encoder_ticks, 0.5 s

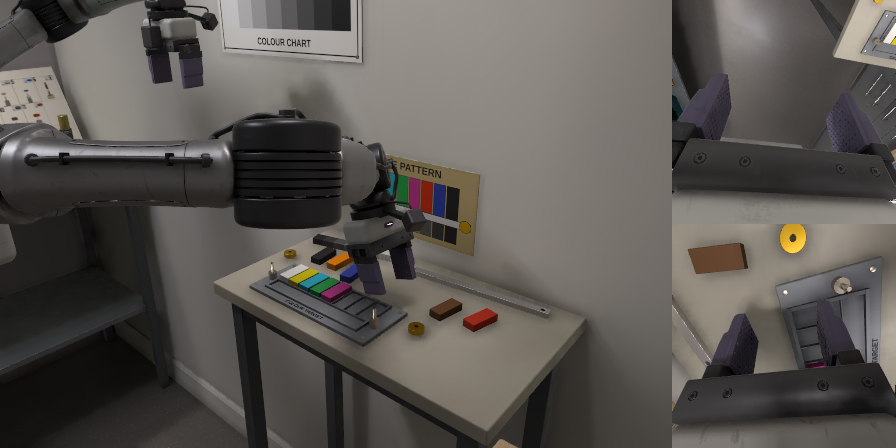R joints 100 65 -115 100 76 -86 -49, 494 -476 56, -4 -34 -94, -100 9 1, 59. L joints 114 15 -86 95 114 -98 82, 448 -12 331, 0 0 -100, 0 -100 0, 94. Torso joints 457. Base. Camera -92 -922 464, 67 63 -39, 68 -73 -3
3182,2789,737,3180,2914,1066,1494,59,3347,2221,1066,3128,3348,938,2982,94,457,0,0,2048

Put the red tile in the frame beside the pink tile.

3159,2756,737,2903,2958,1116,1334,59,3350,2221,1068,3125,3352,935,2981,94,454,0,0,2048
